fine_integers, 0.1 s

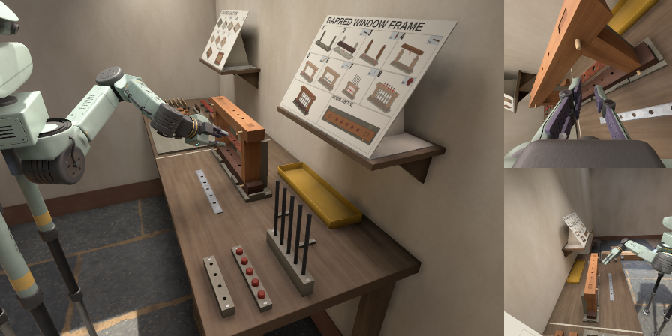R 704 53 219, 72 45 -53, -20 -59 -78, 22. Base. Camera 444 -871 622, 33 81 -48, 93 -38 0
70387,5331,21895,-21399,6706,-8168,2225,0,0,0

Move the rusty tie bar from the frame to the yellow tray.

71284,8205,20185,-19629,6818,-7831,2226,-1,0,0
